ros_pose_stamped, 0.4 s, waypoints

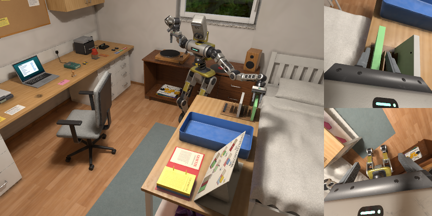R 332 -74 430, 0 0 -100, 0 -100 0, 110. L 252 826 148, 63 30 -72, 43 -90 0, 44. Base. Camera 1906 1494 1138, -55 -62 -56, -75 66 1
right_pose: {position: {x: 0.3325, y: -0.0738, z: 0.4296}, orientation: {x: -1.000, y: 0.000, z: 0.000, w: 0.000}}
right_gripper: {position: 0.1100}
left_pose: {position: {x: 0.2515, y: 0.8263, z: 0.1480}, orientation: {x: -0.904, y: -0.203, z: -0.367, w: 0.085}}
left_gripper: {position: 0.0440}
base: {forward: 0.0000, left: 0.0000, turn_left: 0.000}

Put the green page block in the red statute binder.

right_pose: {position: {x: 0.3325, y: -0.0739, z: 0.4296}, orientation: {x: -1.000, y: 0.000, z: 0.000, w: 0.000}}
left_pose: {position: {x: 0.2514, y: 0.8272, z: 0.1216}, orientation: {x: -0.904, y: -0.203, z: -0.367, w: 0.085}}
base: {forward: 0.0001, left: 0.0000, turn_left: 0.000}
